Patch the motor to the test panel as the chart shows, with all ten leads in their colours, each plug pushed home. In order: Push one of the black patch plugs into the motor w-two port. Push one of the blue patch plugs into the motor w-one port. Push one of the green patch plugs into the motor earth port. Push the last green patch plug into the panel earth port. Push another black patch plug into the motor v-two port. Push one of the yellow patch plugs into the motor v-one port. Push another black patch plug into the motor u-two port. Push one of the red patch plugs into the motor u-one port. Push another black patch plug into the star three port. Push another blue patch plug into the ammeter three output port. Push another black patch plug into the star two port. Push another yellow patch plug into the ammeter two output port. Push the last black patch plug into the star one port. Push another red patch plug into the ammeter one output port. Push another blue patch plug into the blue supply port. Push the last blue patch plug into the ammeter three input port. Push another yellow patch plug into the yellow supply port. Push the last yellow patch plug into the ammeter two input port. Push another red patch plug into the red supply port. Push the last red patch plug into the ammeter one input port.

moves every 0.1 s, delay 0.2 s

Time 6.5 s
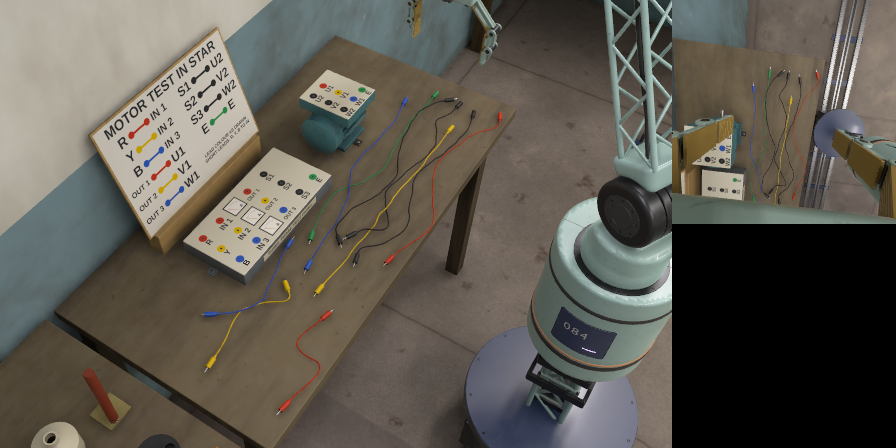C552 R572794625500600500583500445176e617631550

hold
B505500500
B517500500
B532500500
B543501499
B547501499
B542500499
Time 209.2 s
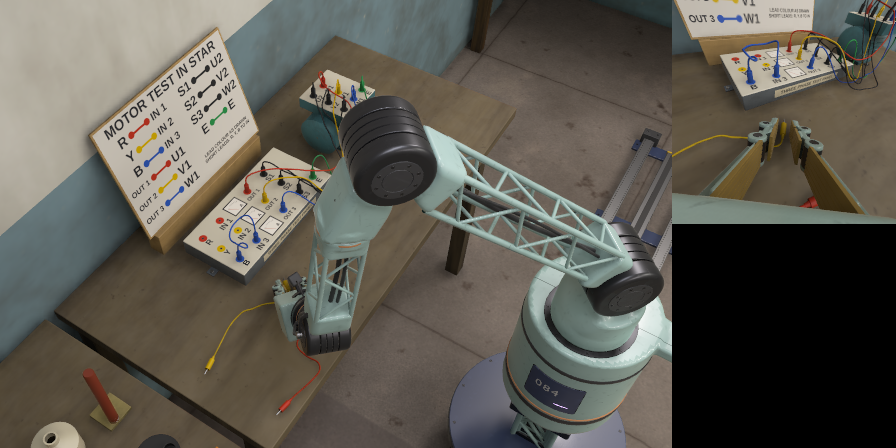C552 R476862496474564572594500534024e522692440

hold
hold
hold
R500499500
R500494500
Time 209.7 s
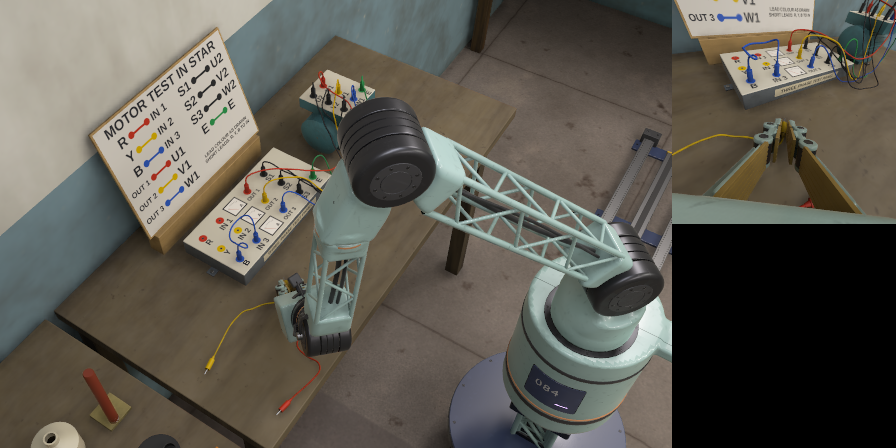C552 R476862496474564572594500535010e522692440

R500485500499501500500
R500472500496502499500
R499461501492503497500
R496457502488504496500
R491459502486505496500
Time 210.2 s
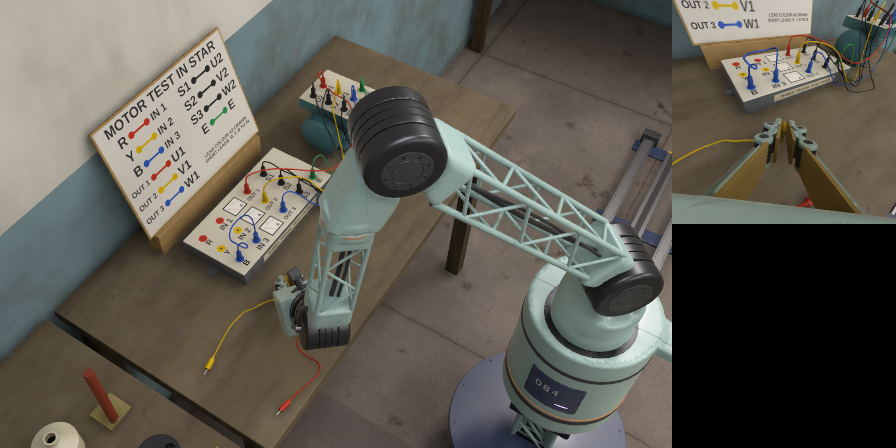C552 R476853496476567570594500533010e532681445

R488461502485505496500
R486464501485505496500
R480472499484505496500
R472482497484505496500
R468487497483505497500
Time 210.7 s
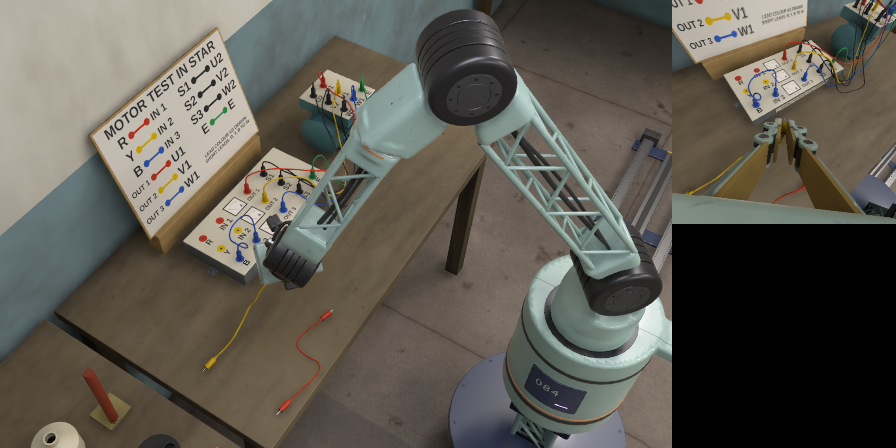C552 R471832497487585552597500524010e551665460

R468488497483505497500
R465490497481506498500
R460495496479507498500
R458498497478507499500
R458500500476507499500
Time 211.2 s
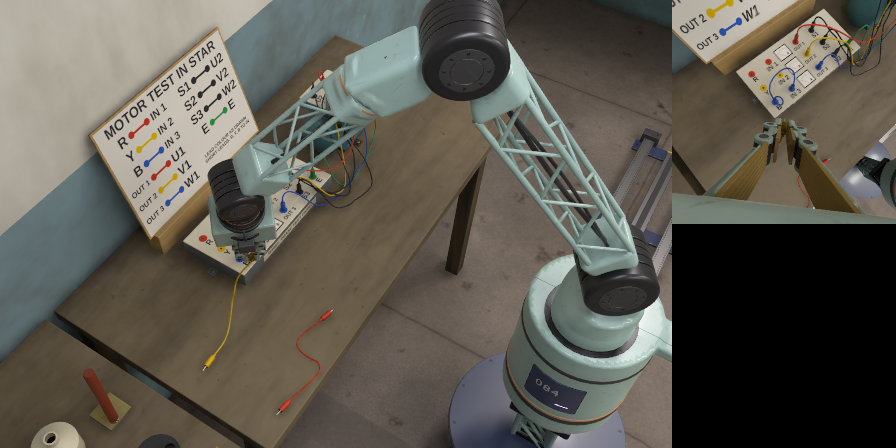C552 R453825495498597523599499513010e545670472

R457502505473508500500
R460506511471508501500
R475512524471509502500
R491517536472509503500
R501519544473509504500
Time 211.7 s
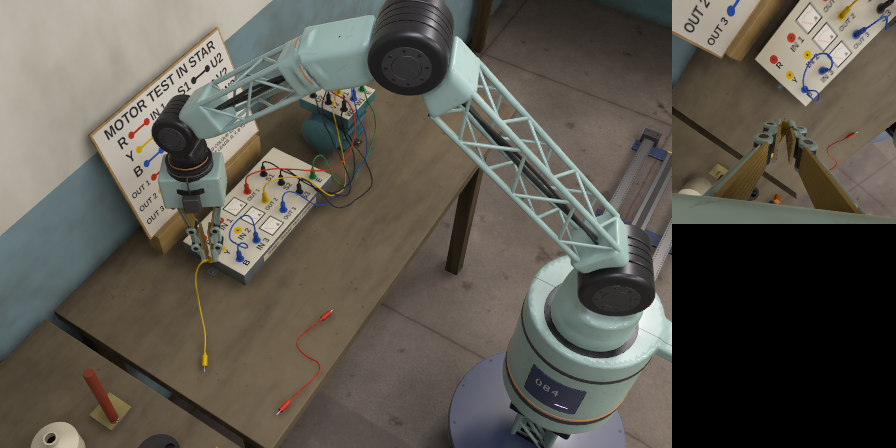C552 R432826497503598479600497500010e529686495

R507523548474509504500
R512526547478508503500
R512525538485505503500
R509522525492503501500
R504517512498501500500
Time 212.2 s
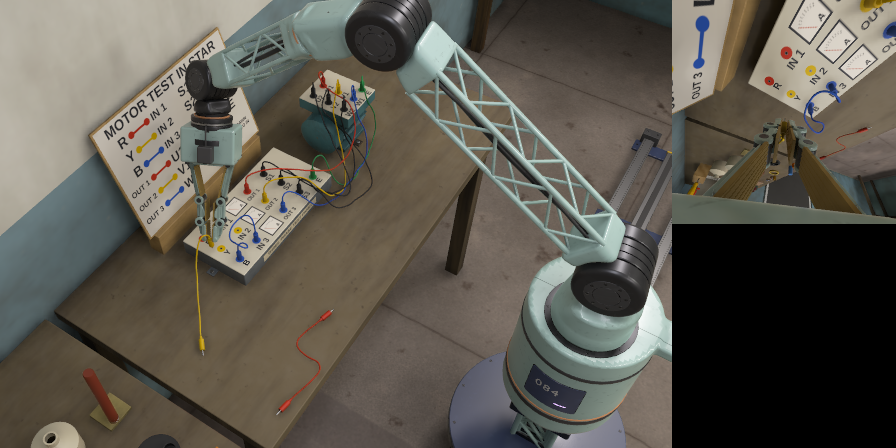C552 R434837521491579440599500486010e526703528

R502511503
R501505500
hold
hold
hold
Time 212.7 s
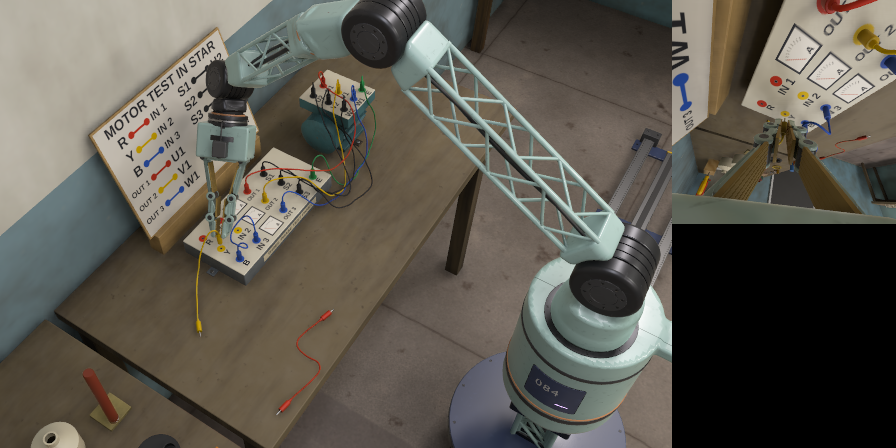C552 R436843526490577437599500484010e525706532

hold
R500504500499500500500
R499507500499500501500
R499509500
R500508500
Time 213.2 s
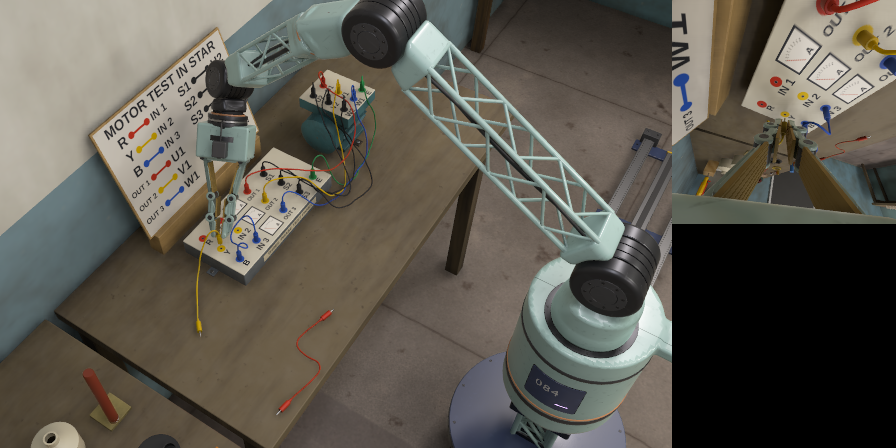C552 R436845526490577437599500484010e525707533

R501509500
R500510500500500500500
R500512500
R500514500
R500517500
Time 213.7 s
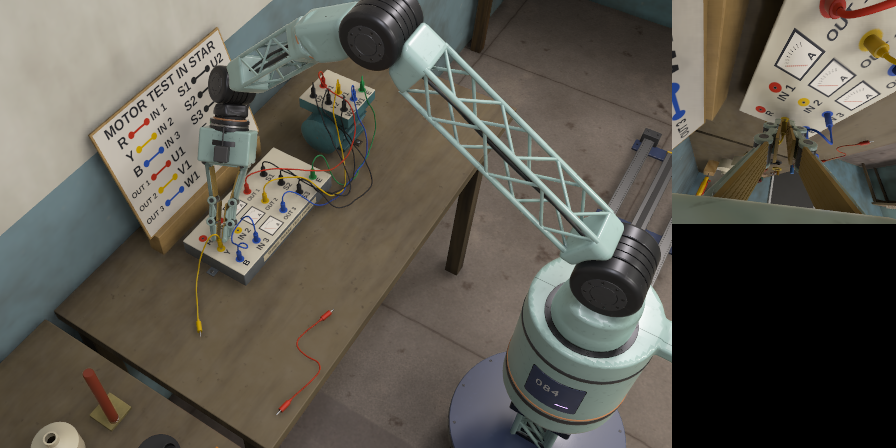C552 R436848526489575435599501485010e524710534

R500519499
R500517499
R500514499
R500507499
R500500499
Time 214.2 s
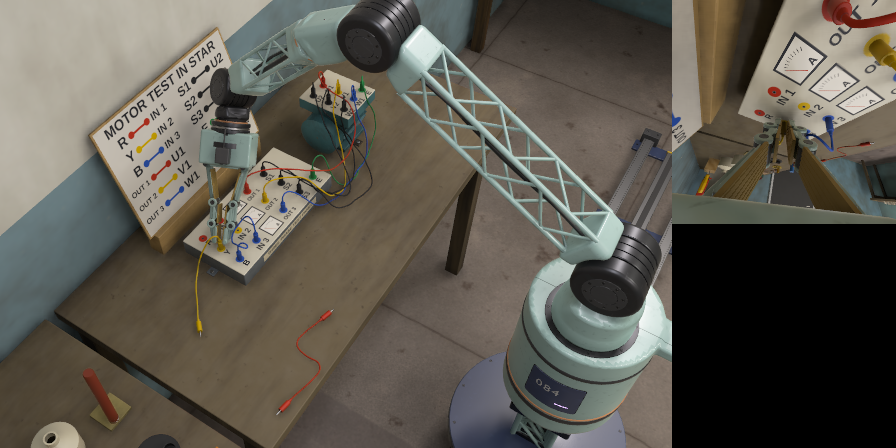C552 R436850526489574433599501485010e523712535

R500498499
hold
hold
hold
R500498500499500500514
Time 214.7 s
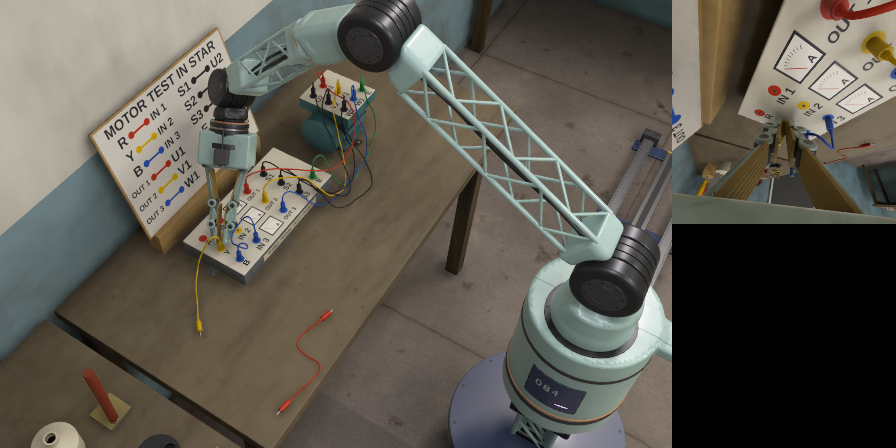C552 R436849525489577437599501484010e524710533

hold
hold
hold
R501499502
R501493506
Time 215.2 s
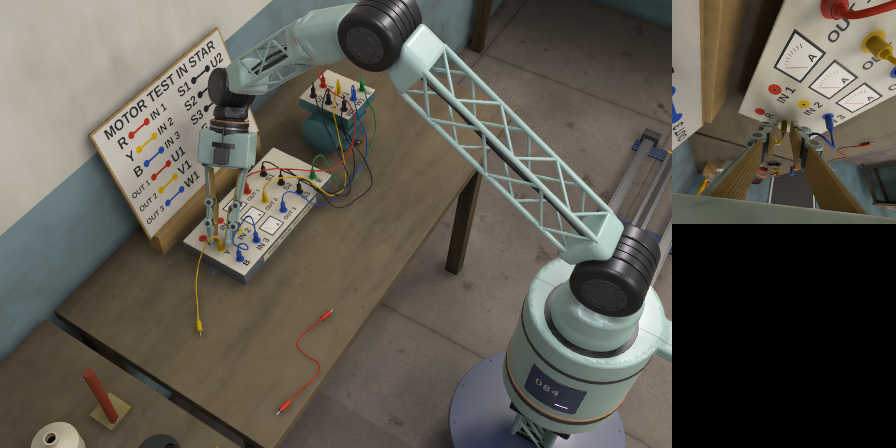C552 R436849526489576436599501484024e524710533

R502487511
R502482513
R502479513500502499500
R503476510500505497500
R503474505500509494500
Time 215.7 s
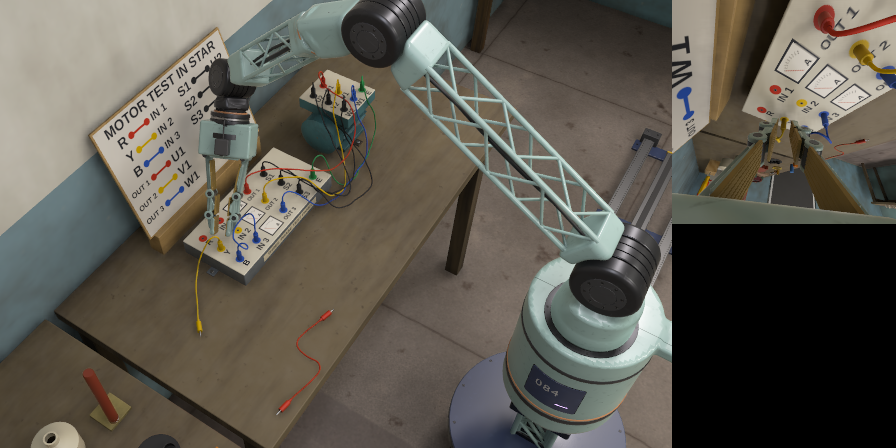C552 R437843530489576436599501484024e527707535

R502474498500513491500
R501478490499517488500
R500483481498521484500
R498490475497524480500
R498494473497525477500
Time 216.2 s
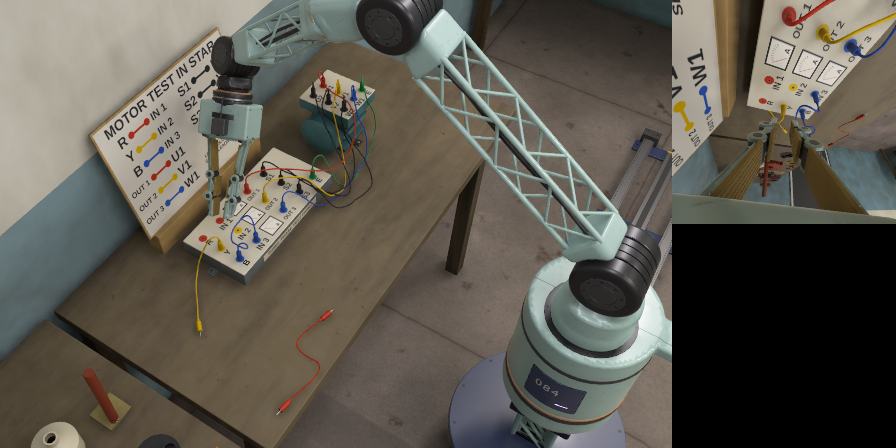C552 R438830529486577438591485460024e533696530

R497496472496526476500
R497496472496526475500
R497498473496525475500
R496500472497525475500
R495502472498526475500
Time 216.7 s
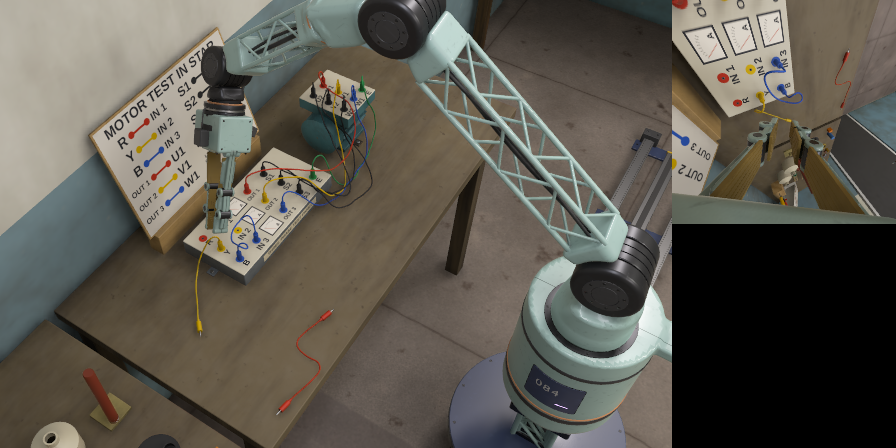C552 R437827514491579439547450427024e531694520

R494503473498526475500
R494506474498525476500
R494509475499526476500
R494510476500526475500
R493513478501526475500
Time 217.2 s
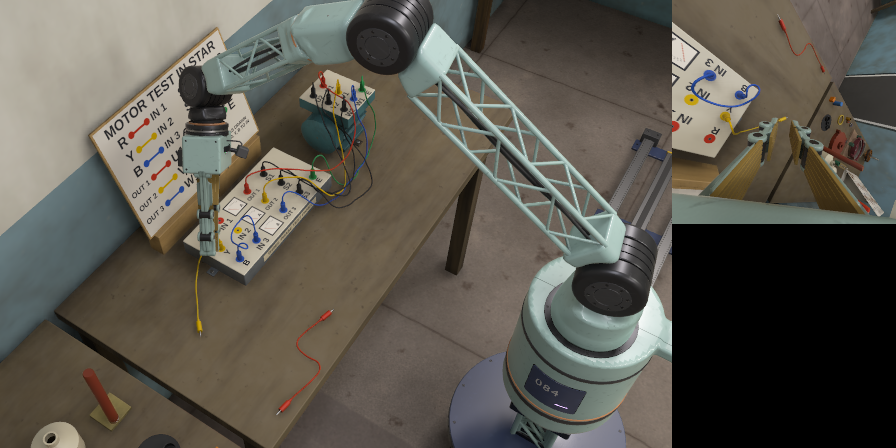C552 R434829499499579439481440422024e525696512

R492516480501527475500
R492516481501527475500
R492518483502526475500
R493520483503523477500
R493520485503520480500
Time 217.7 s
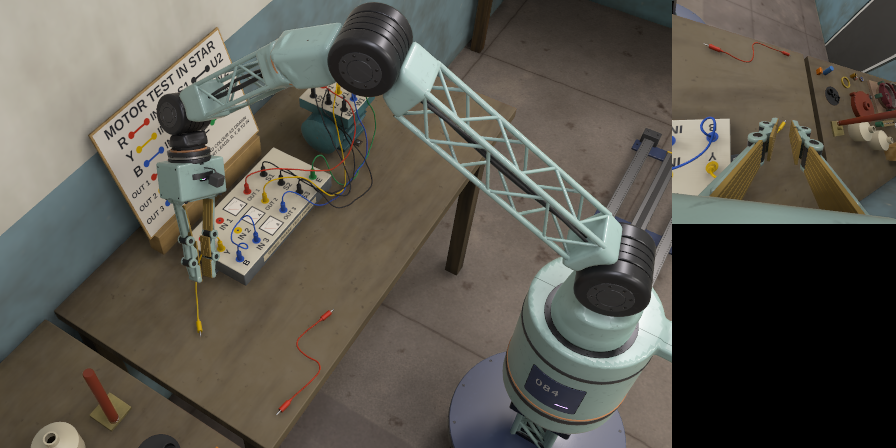C552 R430836488507580440422467446024e515705507

R493521485502516484500
R494523486502512488500
R495523487501508493500
R497522489500505496500
R498517493
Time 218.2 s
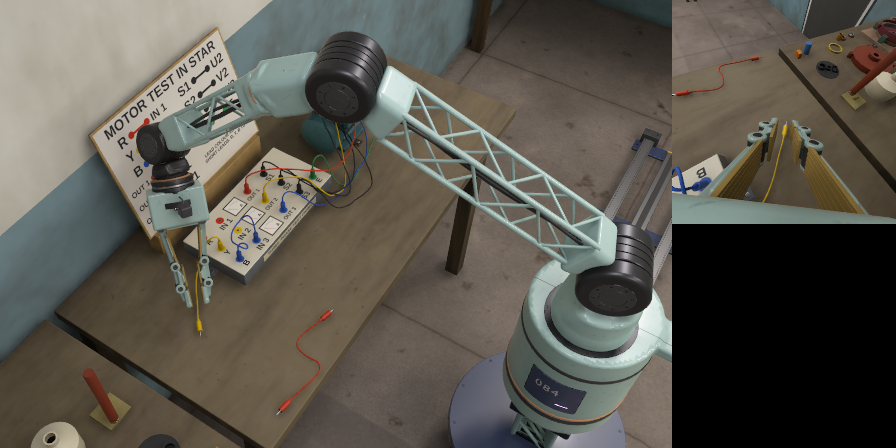C552 R426848480515579441404498473024e506716503

R499512496
hold
R500502500
hold
hold
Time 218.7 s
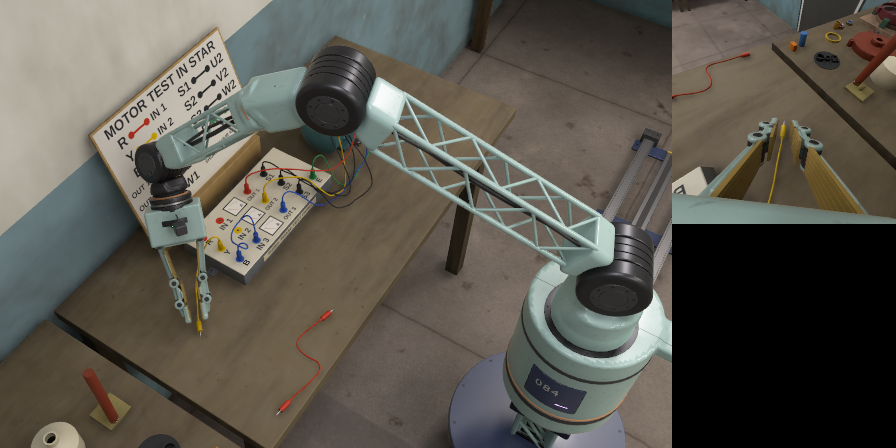C552 R425855477515578440403500476024e504719503

hold
R500506500501501500500
R499513500
R499515500
R500513500
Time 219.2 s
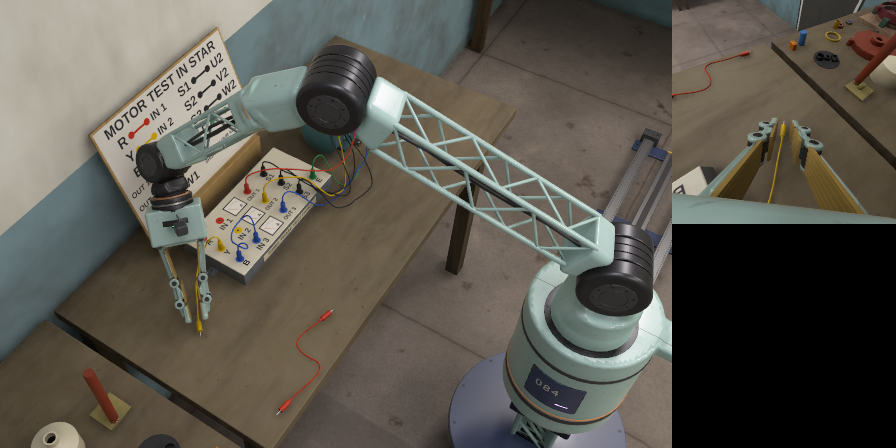C552 R425857477514579440403500477024e504720503

R500508500
R500505500500500500476
hold
hold
hold
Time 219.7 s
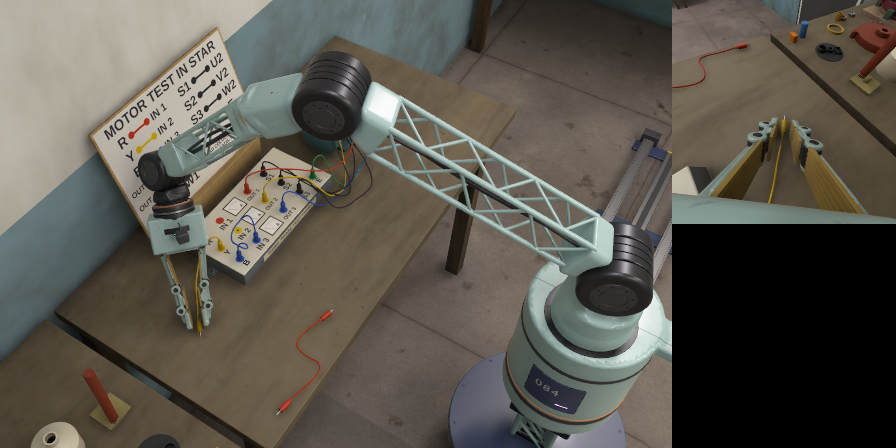C552 R425862477515579440403500476024e502723503

hold
hold
hold
hold
hold
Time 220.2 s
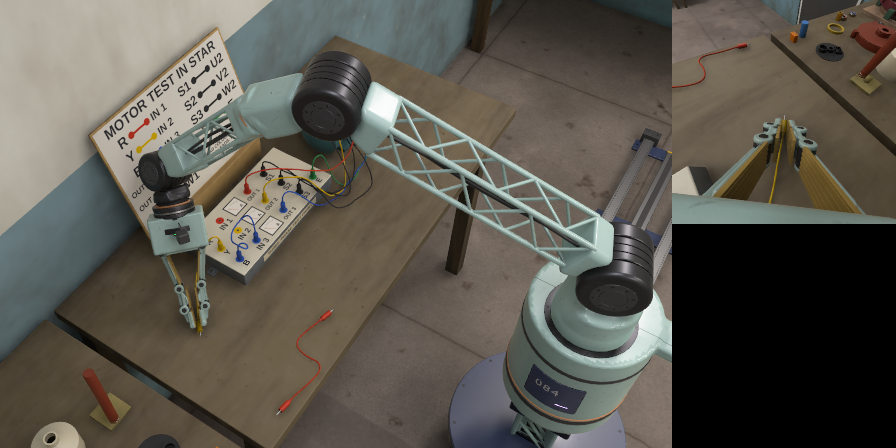C552 R425862477515579440403500476010e502722503

R500494501
R499487502
R498479507499498502500
R497476512499495505500
R495476518498492509500
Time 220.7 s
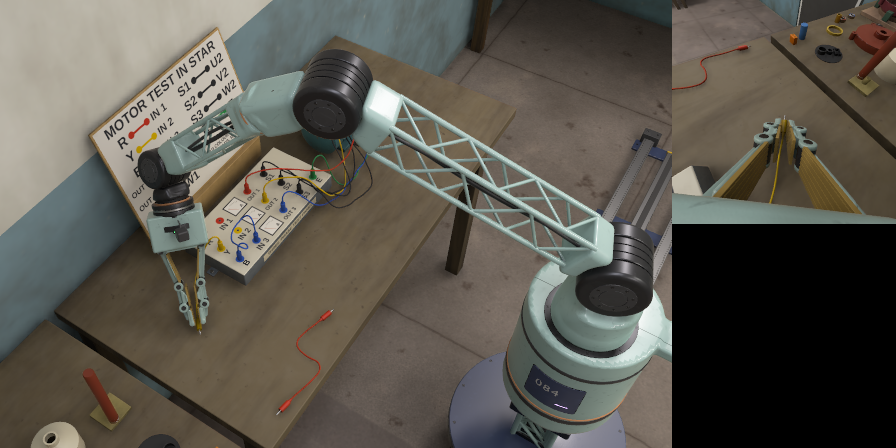C552 R425858478514579440403500476010e504720503

R494479521497490513500
R493481523496487517500
R493481523496483521500
R493482523497480525500
R492482523498478528500
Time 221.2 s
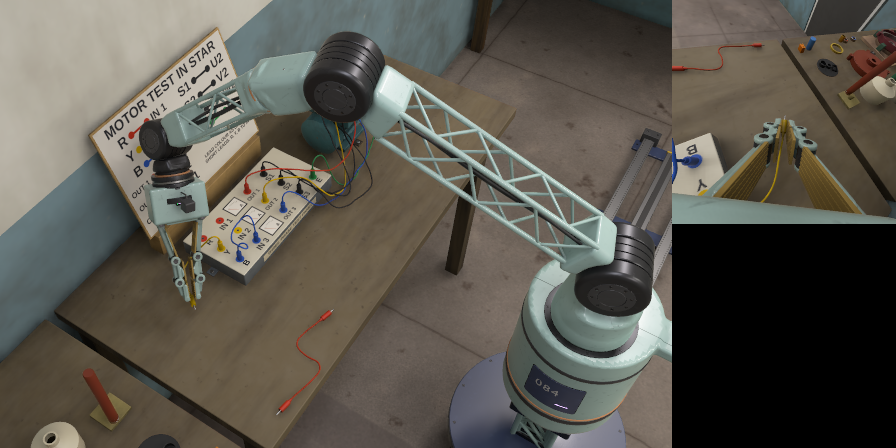C552 R422846489507579439413475458010e510714510

R493481524499476529500
R494481523499475528500
R497482523500475527500
R500484524500476527500
R504485525500476527500
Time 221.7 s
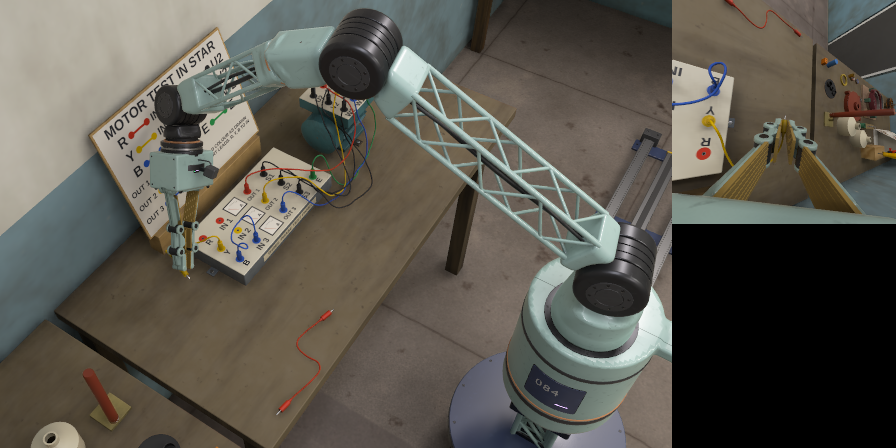C552 R418836501494577437462440430010e517708517

R508487525501476526500
R512488524502477526500
R515491524502478525500
R519494523502478524500
R521496523502477524500
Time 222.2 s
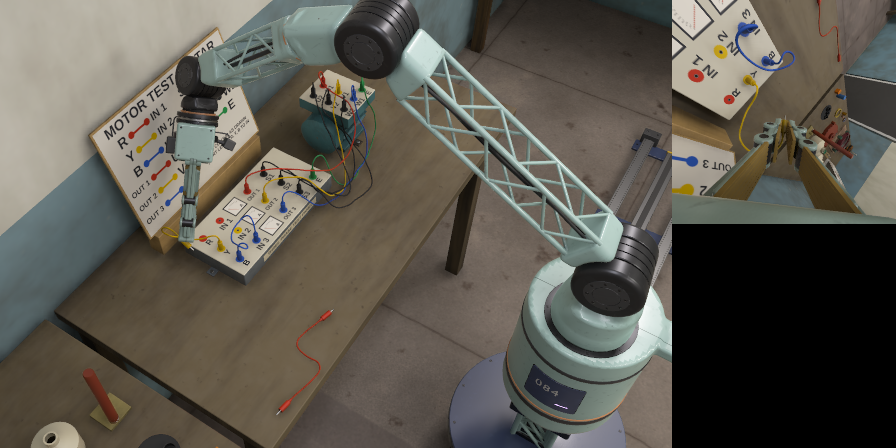C552 R422828515485573434528439426010e525703526

R523496522502478524500
R523497523503479524500
R523499523503481523500
R523502523502483521500
R522508523501485518500
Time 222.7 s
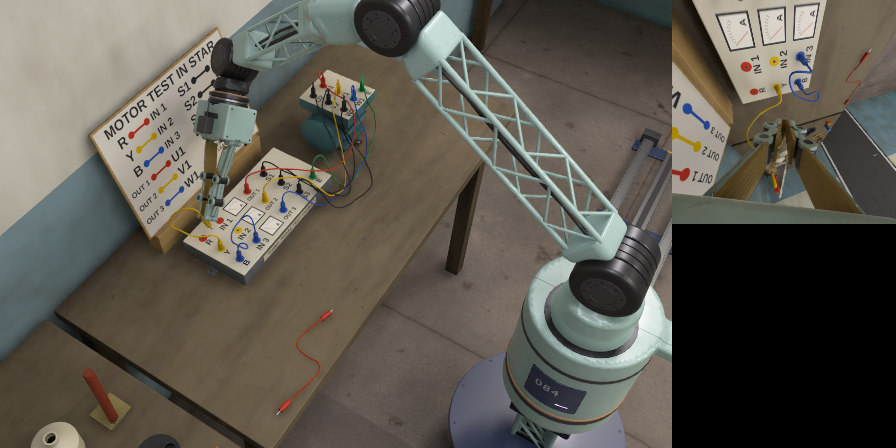C552 R434826527478568430577468445010e534700535

R520514521501487515500
R515520516500490512500
R511526512500492509500
R506528507501495505500
R503526503501497503500
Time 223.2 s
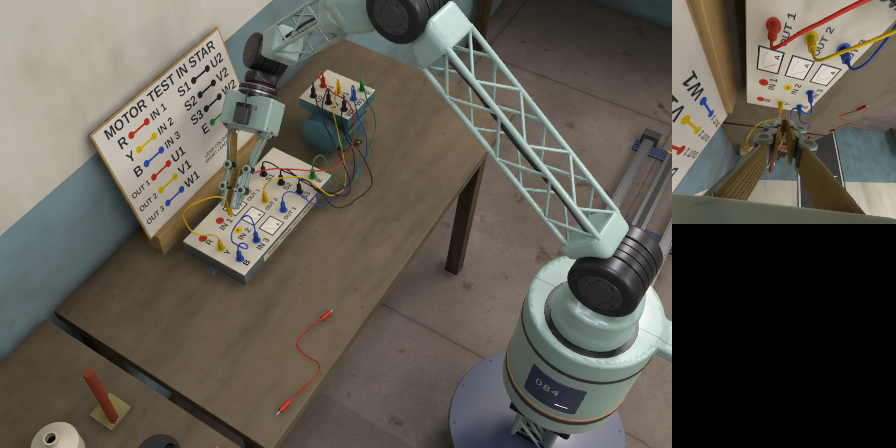C552 R445833538475562426594496465010e536706546

R501519501
R500513501
hold
R500501500
hold
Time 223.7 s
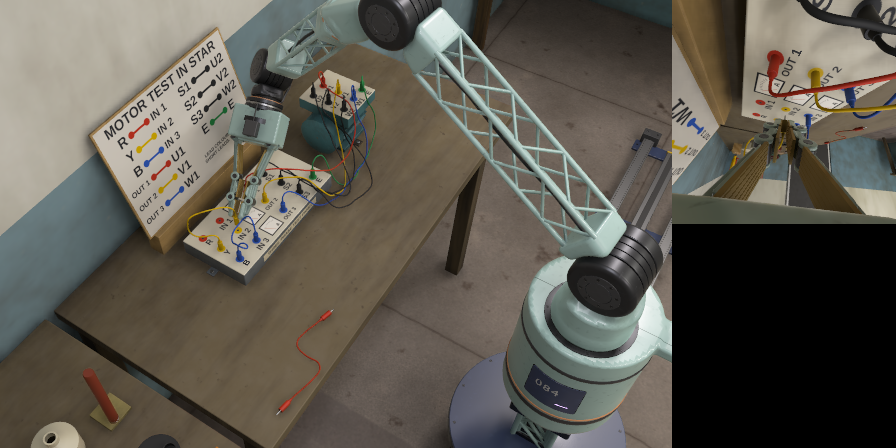C552 R446844539476561425595500469010e533711550

hold
hold
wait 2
R500504500499500500500
R500507500498500500500
R499508500
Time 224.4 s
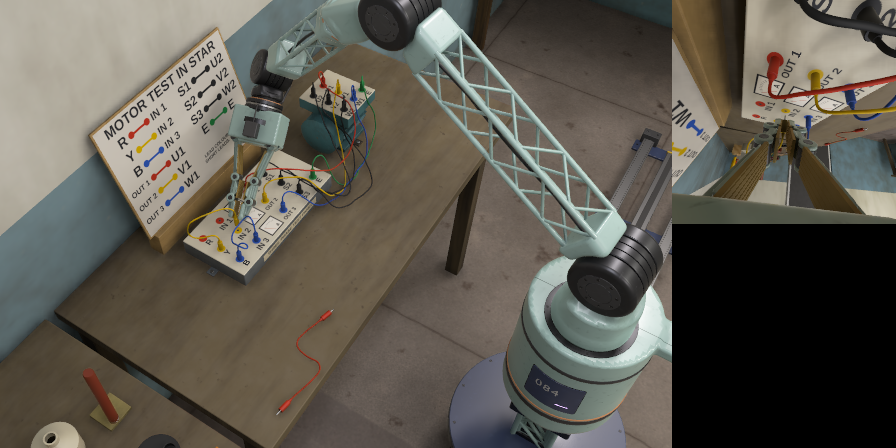C552 R446845539476561425595500469010e533711550

R500508500
R500509500
R500510501
R500512500
R500514500
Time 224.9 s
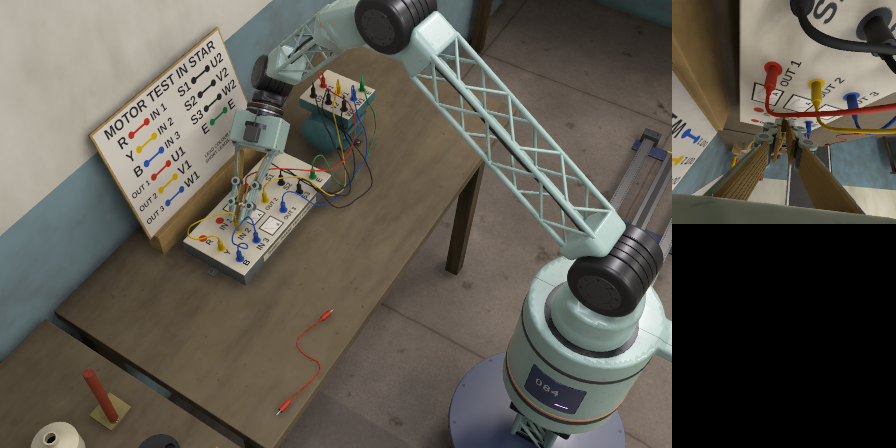C552 R446848539476560423595500469010e532715552

R500517500
R499519500
R499517499
R500514499
R500505499
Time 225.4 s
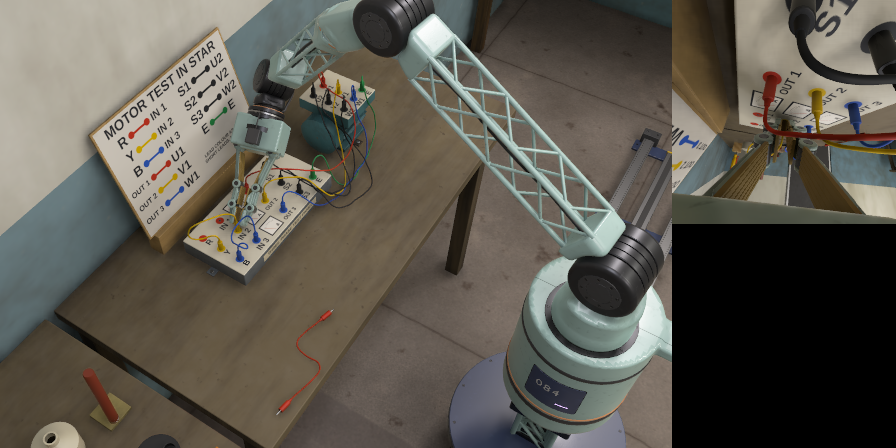C552 R446851540475557422595500470010e531718553

R500498499
R500496499
hold
hold
R500500500500500500500
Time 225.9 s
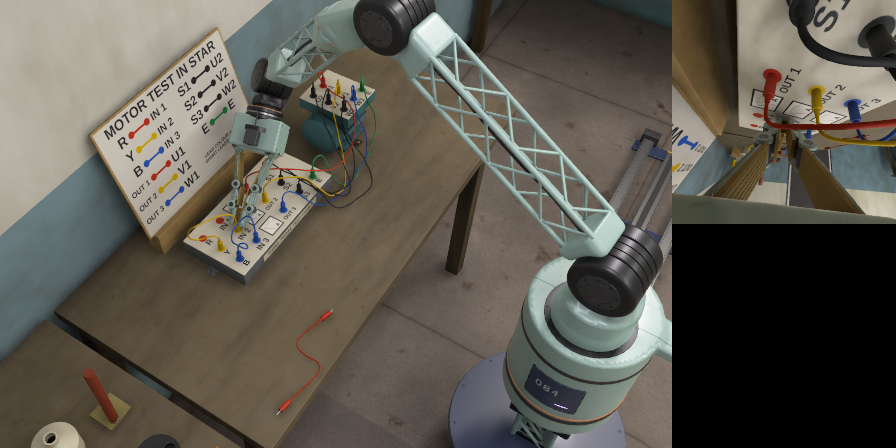C552 R446851539476562425595500469010e531715551

hold
hold
hold
R500500500500500500514
hold
hold
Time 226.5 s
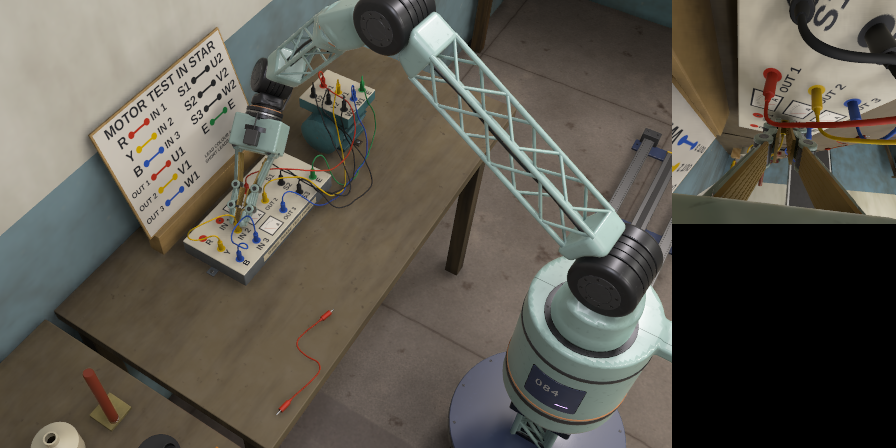C552 R446851539476562425595500469010e531715551

hold
hold
hold
hold
R502496504498500500500
R503489509
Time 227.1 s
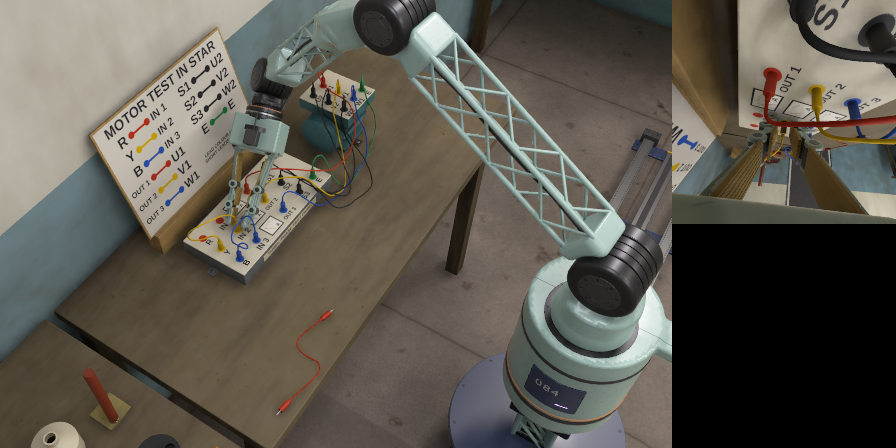C552 R446850539476562425595500469024e531715551

R505479517
R507468521501500500500
R509464513506502498500
R510463499511503496500
R512468486515503494500
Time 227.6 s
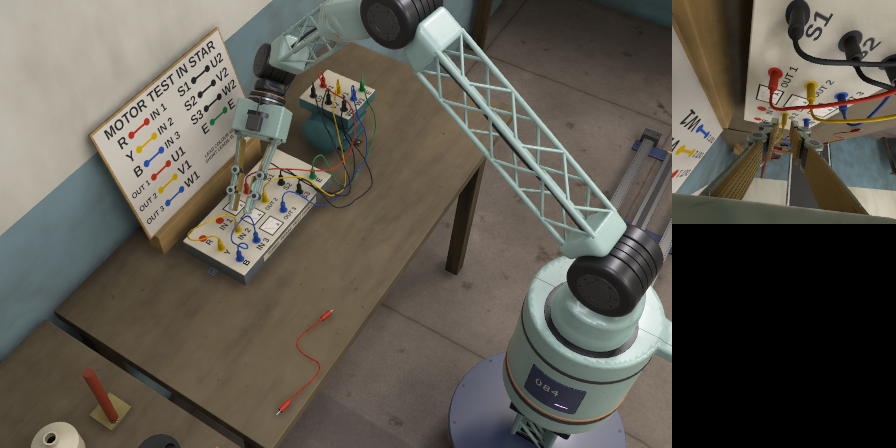C552 R448840547475562425595499468024e538707551

R516480478517504493500
R520488471519505493500
R523491470519505492500
R523492469520504490500
R523494467521504488500
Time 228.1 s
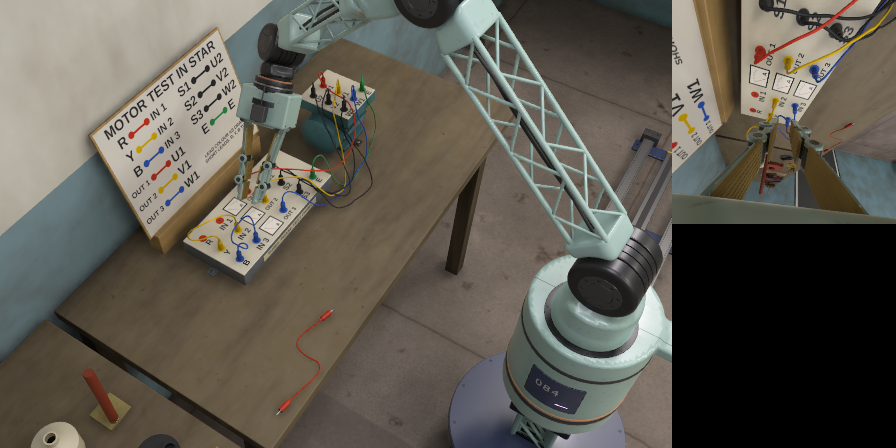C552 R457828537477582448591500459024e551679526

R524494464522505488500
R524496465522505488500
R522498467520505488500
R519500468519505487500
R519500468518505487500
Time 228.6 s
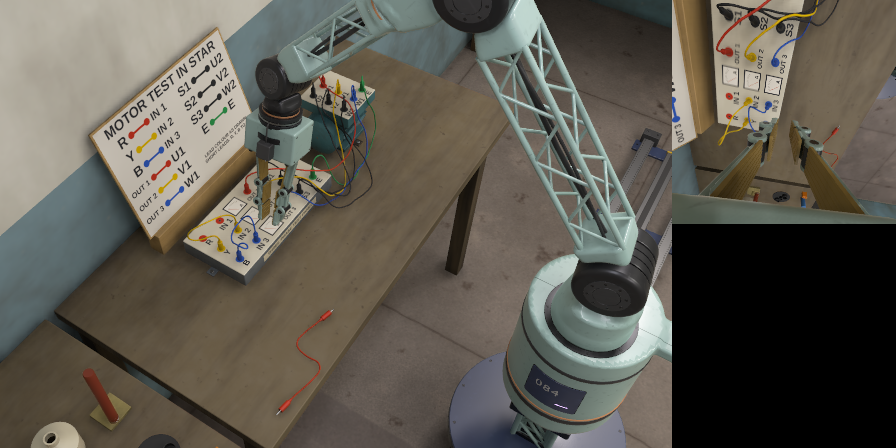C552 R470825519490598484587501450024e560663496

R519505467519505487500
R519512469519505486500
R518516469519506485500
R517519469519506484500
R516523470519506484500
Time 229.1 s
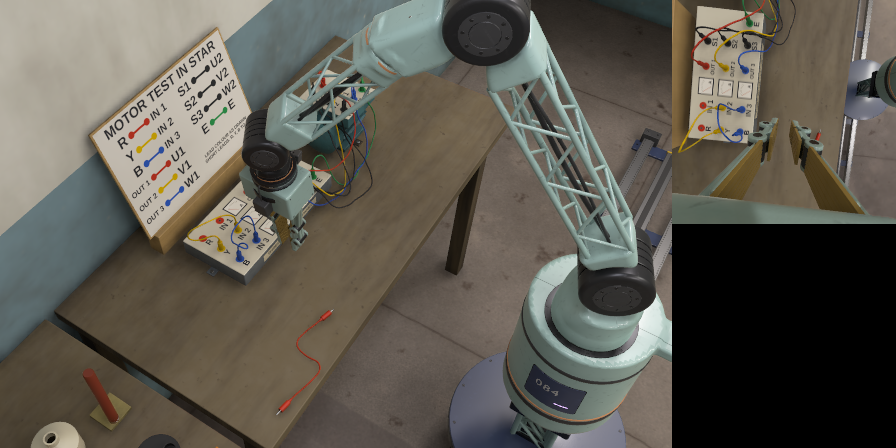C552 R480828502512598518581501441024e553664474

R514528472519506484500
R514529473518506484500
R513530474516506484500
R514531475514506485500
R513530478511504488500
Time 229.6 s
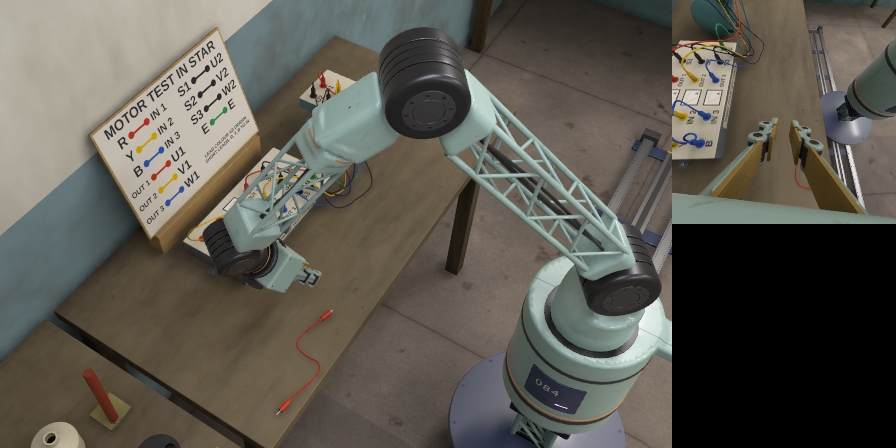C552 R488840486540579545574501433024e526685453

R511527483507503492500
R508521490503502496500
R504514495
R502507498
R500503500499500500500
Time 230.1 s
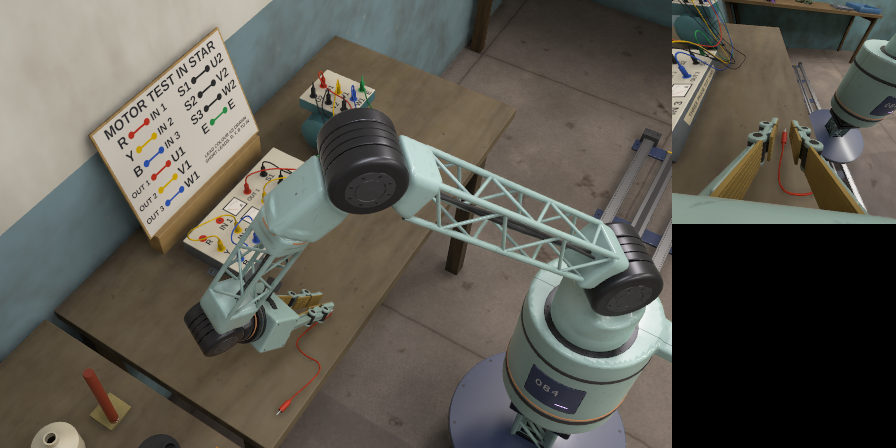C552 R494854477555564554570501428024e512703443

hold
hold
hold
R499506499500501500500
R499513499500502500500
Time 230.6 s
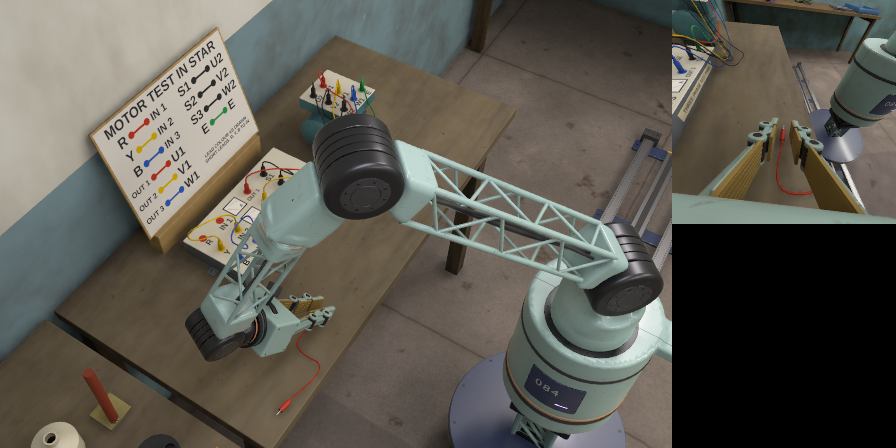C552 R494855477555564554570500428024e512703443

R499516499
R500513500
R500508500
R500504500500500501476
hold
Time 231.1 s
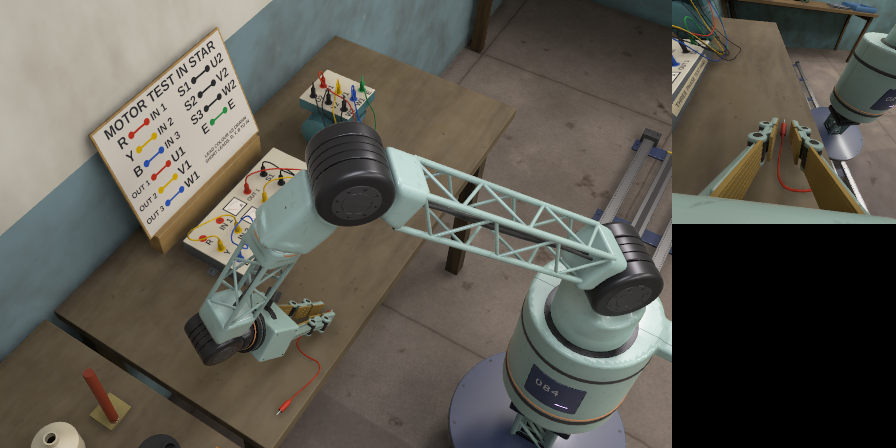C552 R494862477556564553568500427024e508708443

hold
R500501500
hold
hold
hold
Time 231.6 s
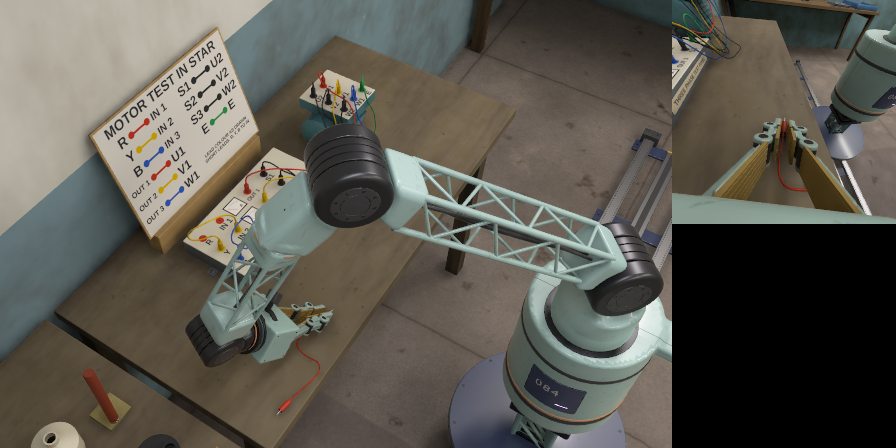C552 R494862477556564553568500427010e508708443

hold
R500499500
R500494500
R498487500499499500500
R489478502496498504500
